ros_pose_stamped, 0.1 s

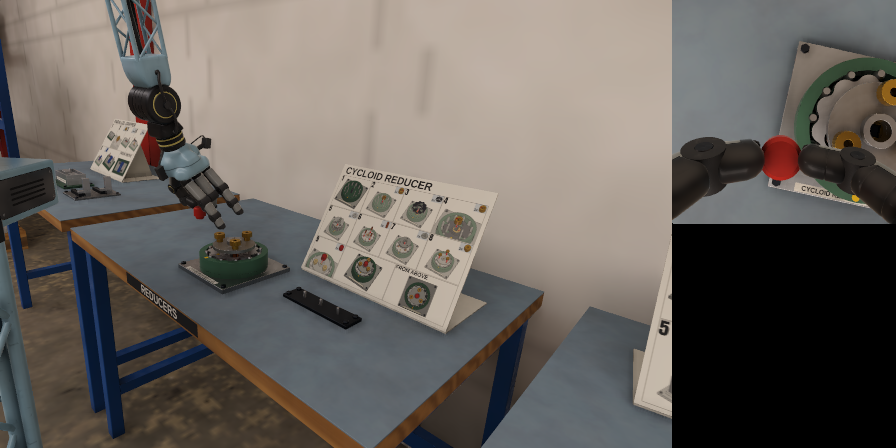R 463 -296 148, 32 -24 -91, -60 -80 -1, 21, tips 0 -25 158, 30 101 174, 0 19 161, -30 97 175. Camera -582 -553 432, 95 -8 -29, -7 -100 5
pose: {position: {x: 0.4629, y: -0.2955, z: 0.1485}, orientation: {x: 0.927, y: -0.313, z: 0.196, w: 0.063}}
gripper: {position: 0.0213}
thumb: {thumb_x: 0.0000, thumb_y: -0.0251, thumb_z: 0.1584}
index: {index_x: 0.0303, index_y: 0.1013, index_z: 0.1740}
middle: {middle_x: 0.0000, middle_y: 0.0195, middle_z: 0.1606}
ring: {ring_x: -0.0303, ring_y: 0.0970, ring_z: 0.1751}

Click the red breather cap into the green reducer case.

pose: {position: {x: 0.4364, y: -0.3487, z: 0.1554}, orientation: {x: 0.911, y: -0.356, z: 0.196, w: 0.075}}
gripper: {position: 0.0064}
thumb: {thumb_x: 0.0000, thumb_y: -0.0160, thumb_z: 0.1534}
index: {index_x: 0.0303, index_y: 0.1003, index_z: 0.1740}
middle: {middle_x: 0.0000, middle_y: 0.0045, middle_z: 0.1527}
ring: {ring_x: -0.0303, ring_y: 0.0950, ring_z: 0.1761}
